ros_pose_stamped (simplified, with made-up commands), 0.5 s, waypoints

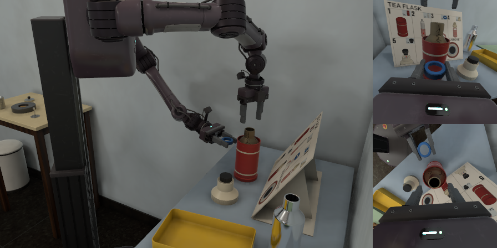R 557 -29 254, 0 0 -100, 95 32 0, 66. L 506 40 123, 56 -81 -15, -82 -57 0, 49. Base. Camera 103 -1059 682, 18 91 -38, 98 -19 1
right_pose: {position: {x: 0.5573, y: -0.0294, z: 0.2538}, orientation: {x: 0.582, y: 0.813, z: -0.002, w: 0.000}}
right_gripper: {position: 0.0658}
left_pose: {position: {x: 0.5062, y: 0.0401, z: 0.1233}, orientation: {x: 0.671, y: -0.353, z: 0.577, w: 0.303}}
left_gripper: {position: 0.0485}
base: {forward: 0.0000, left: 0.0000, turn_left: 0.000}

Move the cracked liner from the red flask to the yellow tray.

right_pose: {position: {x: 0.5569, y: -0.0313, z: 0.2094}, orientation: {x: 0.582, y: 0.813, z: -0.002, w: 0.000}}
left_pose: {position: {x: 0.5067, y: 0.0402, z: 0.1224}, orientation: {x: 0.671, y: -0.353, z: 0.577, w: 0.302}}
left_gripper: {position: 0.0426}
base: {forward: 0.0000, left: -0.0001, turn_left: 0.000}
